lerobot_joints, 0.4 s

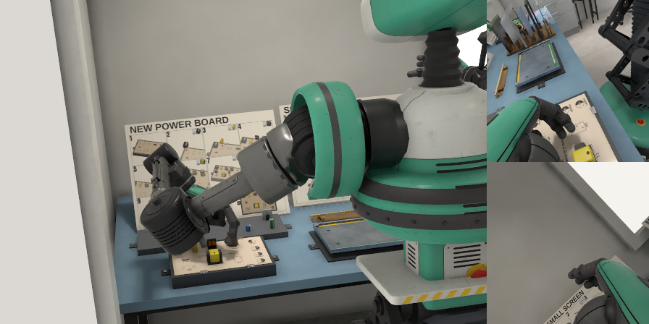R joints 19 16 5 133 33 -55 80, 528 -167 1207, 56 82 -5, 82 -56 11, 96, tips 15 -12 123, 21 106 124, 4 106 125, -13 107 122, -28 104 102. L joints 25 57 -13 85 96 -103 -71, 387 367 878, -27 0 -96, -7 100 2, 41, tips 15 -19 124, 24 -75 126, 6 -74 125, -10 -41 62, -22 -40 56. Torso joints 275. Base. Camera -989 482 1505, 94 -13 -31, -16 -99 -6
{"right_j1.pos": 19.3, "right_j2.pos": 16.5, "right_j3.pos": 5.2, "right_j4.pos": 133.5, "right_j5.pos": 33.4, "right_j6.pos": -54.8, "right_j7.pos": 79.8, "right_grip.pos": 100, "right_thumb_x.pos": 15.0, "right_thumb_y.pos": -12.0, "right_thumb_z.pos": 123.1, "right_index_x.pos": 21.1, "right_index_y.pos": 105.6, "right_index_z.pos": 124.2, "right_middle_x.pos": 4.0, "right_middle_y.pos": 106.3, "right_middle_z.pos": 125.3, "right_ring_x.pos": -12.5, "right_ring_y.pos": 106.7, "right_ring_z.pos": 121.6, "right_little_x.pos": -28.1, "right_little_y.pos": 104.4, "right_little_z.pos": 102.2, "left_j1.pos": 24.6, "left_j2.pos": 56.8, "left_j3.pos": -13.0, "left_j4.pos": 84.8, "left_j5.pos": 96.3, "left_j6.pos": -102.7, "left_j7.pos": -71.3, "left_grip.pos": 43, "left_thumb_x.pos": 15.0, "left_thumb_y.pos": -18.5, "left_thumb_z.pos": 124.5, "left_index_x.pos": 23.6, "left_index_y.pos": -74.7, "left_index_z.pos": 125.6, "left_middle_x.pos": 6.0, "left_middle_y.pos": -74.2, "left_middle_z.pos": 125.1, "left_ring_x.pos": -9.7, "left_ring_y.pos": -40.9, "left_ring_z.pos": 62.3, "left_little_x.pos": -21.8, "left_little_y.pos": -40.1, "left_little_z.pos": 55.7, "t1.pos": 275.2, "forward.pos": 0.0, "left.pos": 0.0, "turn_left.pos": 0.0}

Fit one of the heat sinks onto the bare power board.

{"right_j1.pos": 19.3, "right_j2.pos": 16.5, "right_j3.pos": 5.2, "right_j4.pos": 133.5, "right_j5.pos": 33.4, "right_j6.pos": -54.9, "right_j7.pos": 79.8, "right_grip.pos": 100, "right_thumb_x.pos": 14.9, "right_thumb_y.pos": -12.0, "right_thumb_z.pos": 123.1, "right_index_x.pos": 21.1, "right_index_y.pos": 105.6, "right_index_z.pos": 124.3, "right_middle_x.pos": 3.9, "right_middle_y.pos": 106.3, "right_middle_z.pos": 125.3, "right_ring_x.pos": -12.6, "right_ring_y.pos": 106.7, "right_ring_z.pos": 121.6, "right_little_x.pos": -28.1, "right_little_y.pos": 104.3, "right_little_z.pos": 102.2, "left_j1.pos": 29.0, "left_j2.pos": 50.3, "left_j3.pos": -12.9, "left_j4.pos": 86.7, "left_j5.pos": 88.3, "left_j6.pos": -86.5, "left_j7.pos": -41.7, "left_grip.pos": 43, "left_thumb_x.pos": 14.4, "left_thumb_y.pos": -18.4, "left_thumb_z.pos": 124.5, "left_index_x.pos": 23.5, "left_index_y.pos": -74.0, "left_index_z.pos": 125.5, "left_middle_x.pos": 5.9, "left_middle_y.pos": -74.0, "left_middle_z.pos": 125.0, "left_ring_x.pos": -9.7, "left_ring_y.pos": -40.9, "left_ring_z.pos": 65.1, "left_little_x.pos": -21.6, "left_little_y.pos": -39.9, "left_little_z.pos": 58.4, "t1.pos": 275.2, "forward.pos": 0.2, "left.pos": 0.0, "turn_left.pos": 0.0}
